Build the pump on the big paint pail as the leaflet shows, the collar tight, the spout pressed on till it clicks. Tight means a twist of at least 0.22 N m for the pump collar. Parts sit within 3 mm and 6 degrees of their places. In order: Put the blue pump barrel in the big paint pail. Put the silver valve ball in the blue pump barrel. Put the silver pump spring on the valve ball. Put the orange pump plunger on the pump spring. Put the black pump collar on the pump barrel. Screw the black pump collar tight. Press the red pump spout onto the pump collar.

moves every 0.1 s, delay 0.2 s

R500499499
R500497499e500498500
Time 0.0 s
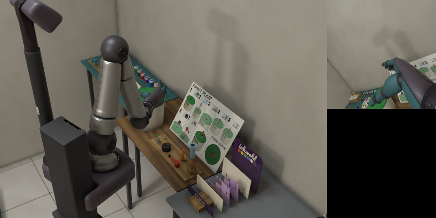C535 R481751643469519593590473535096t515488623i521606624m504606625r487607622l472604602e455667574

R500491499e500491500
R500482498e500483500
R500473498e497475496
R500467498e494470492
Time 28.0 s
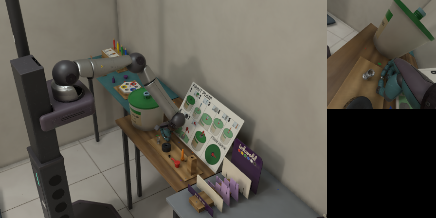C535 R499860686499600502458498591002t517534606i518558608m506544574r490540566l479539560e464741684

Rt501502498i501497498m500500497r500500497l501500497
Rt501503499m500500497r500500497l501501497
Rt500503499i500496499m500500497r500500497l501501498
Rm500500497r500500497l500500498
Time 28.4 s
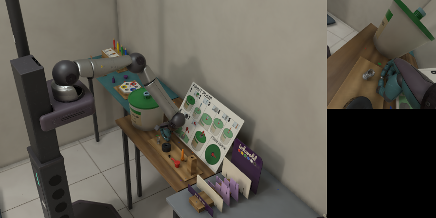C535 R499860686499600502458498591001t518534606i519557607m506544572r490540563l479539557e464741683

Rm500500497r500500497l500500498
Rm500500497r500500497l500500498
hold
Rm500500497r500501498l500501498
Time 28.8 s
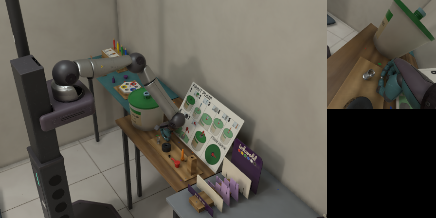C535 R499860686499600502458498591001t517534606i519557607m506544568r490540560l479540554e464741683

R500497499
R500493499
R500489499m500501499r500502499
R499485500
R499478500
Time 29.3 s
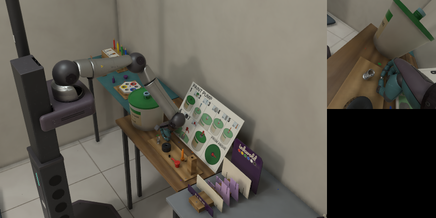C535 R499860686499600502458498591001t517534606i518557608m506544565r490541558l478541552e464741684

R499469500500500499500
R499455501501500498500
R497443502502499496500
R495433504502499494500
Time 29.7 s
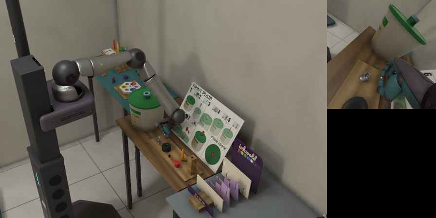C535 R499853686500600502458498591001t517534606i518557608m506545564r490543557l478541552e463735686

R493429506503499493500e479441518
R491428510503499492500
R490428512504499492500
R489429515504499492500
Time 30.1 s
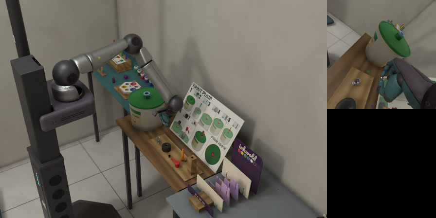C535 R498833688506600504457499590001t517534606i518557608m506545564r490543557l478541552e459717691

R488430517504499492500
R486431520504499492500
R484432523504499492500
R481435527504499492500
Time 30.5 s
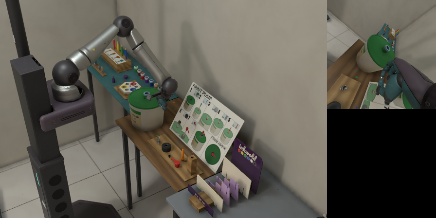C535 R495810693515598509456499590001t517534606i518557608m506545564r490543557l478541552e449697695

R479438532504499492500e447451500
R475444538504499492500
R473452543504499492500
R471471546504499492500
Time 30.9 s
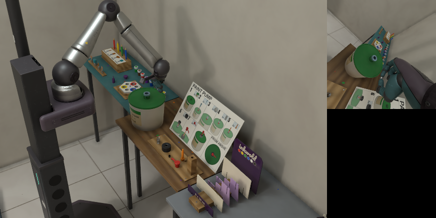C535 R490788702525596513455499589001t517534606i518557608m506545564r490543557l478541552e433679695

R470493547504499492500
R473521542504499492500e478507515
R478543534504499492500e492524524
R484560523504499492500e505538530
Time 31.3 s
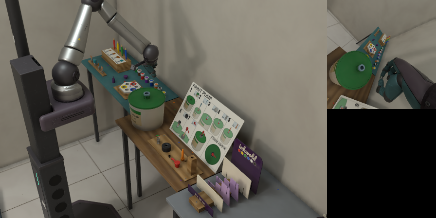C535 R482777717533593517454500589001t517534606i518557608m506545564r490543557l478541552e417668695

R489567514504499492500e513547531
R493565506504500494500e517549528
R496558502503500496500
R498544500
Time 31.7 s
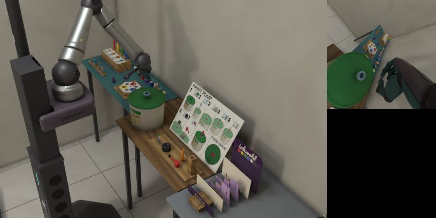C535 R476793727541589522453500588001t517534606i518557608m506545564r490543557l478541552e416678704

R499530499
R500516498500500499500
hold
hold
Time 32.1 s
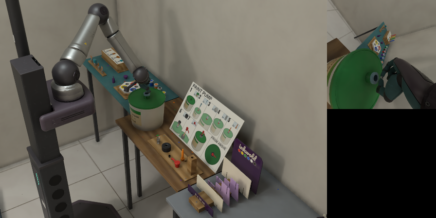C535 R475810728544587523453500588001t517534606i518557608m506545564r490543557l478541552e421691710

R499500499
hold
hold
hold
Rt500501499i500498499
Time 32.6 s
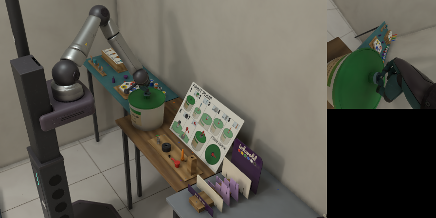C535 R475812728545586523453501588001t517534606i518557608m506545564r490543557l478541552e422693710

Rt501500500i500499500
Rt500498500i500502500
Rt500495501i500504500
Rt499495500i499504500
Rt500498500i499504500m500500502r500499501l500500501
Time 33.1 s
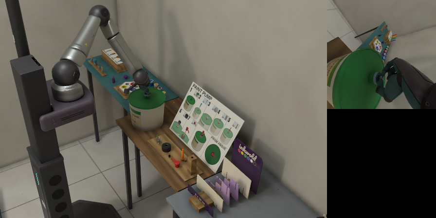C535 R475812728544587523453501588004t518533606i518559608m506545564r490543557l478541552e422693710

Rm500499505r500498503
Ri500502500m500499507r500497504l501497503
Rr500499506l501498505
R500498499m500500504
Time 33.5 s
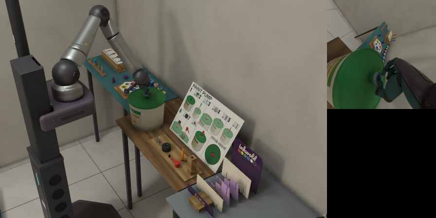C535 R475812728544587523453501588009t518530606i518563608m506544568r490541559l478541553e422693710

R500497499m500500503r500501503
R500494499r500500502l500500502
R499489498
R499482498
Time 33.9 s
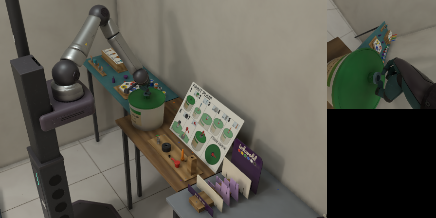C535 R475811728544587523453501588009t518530606i518564608m506544573r491541564l479539558e422693710

R500479499
R500481499
R500487498
R500492498
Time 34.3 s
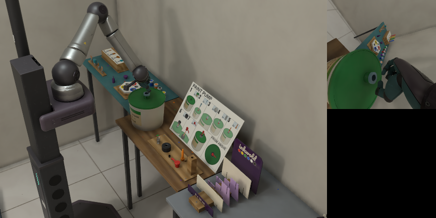C535 R475806728545586523453501588009t518530606i518564608m506544574r491540565l479539559e420689709

hold
hold
hold
hold
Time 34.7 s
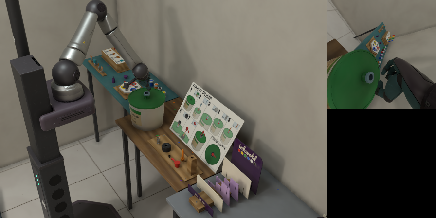C535 R475804728544587523453501588009t518530606i518564608m506544574r491540565l479539559e419686708

Rt501497505i499504506
Rt500486514i497517515
Rt500474518i497532516
Rt500469512i499534508
Rt498473503
Rt497485498i501509498
